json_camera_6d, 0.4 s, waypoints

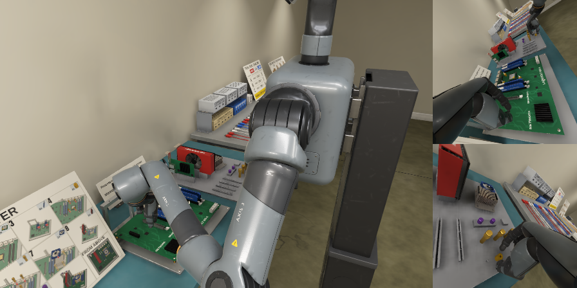R 160 123 1328, 0 90 43, -26 -41 87, 9, tips 16 28 124, 25 64 125, 6 43 75, -13 40 67. L -193 226 892, 0 90 43, 6 43 -90, 0, tips 17 -36 124, 24 -56 125, 6 -44 75, -13 -40 67. Base. Camera 702, 0 -90 -43
{"right": {"position": [0.160, 0.123, 1.328], "rotation": [-0.966, 0.112, -0.232, -0.257, -0.412, 0.874], "gripper": 0.009, "thumb": [0.016, 0.028, 0.124], "index": [0.025, 0.064, 0.125], "middle": [0.006, 0.043, 0.075], "ring": [-0.013, 0.040, 0.067]}, "left": {"position": [-0.193, 0.226, 0.892], "rotation": [0.998, -0.027, 0.049, 0.056, 0.426, -0.903], "gripper": 0.000, "thumb": [0.017, -0.036, 0.124], "index": [0.024, -0.056, 0.125], "middle": [0.006, -0.044, 0.075], "ring": [-0.013, -0.040, 0.067]}, "base": [0.000, 0.000, 0.000]}

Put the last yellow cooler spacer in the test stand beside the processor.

{"right": {"position": [0.160, 0.129, 1.329], "rotation": [-0.966, 0.110, -0.232, -0.257, -0.411, 0.875], "gripper": 0.009, "thumb": [0.017, 0.029, 0.124], "index": [0.025, 0.065, 0.125], "middle": [0.006, 0.043, 0.075], "ring": [-0.013, 0.041, 0.066]}, "left": {"position": [-0.193, 0.226, 0.892], "rotation": [0.998, -0.027, 0.049, 0.056, 0.426, -0.903], "gripper": 0.000, "thumb": [0.017, -0.036, 0.124], "index": [0.024, -0.056, 0.125], "middle": [0.006, -0.044, 0.076], "ring": [-0.013, -0.040, 0.067]}, "base": [0.000, 0.000, 0.000]}
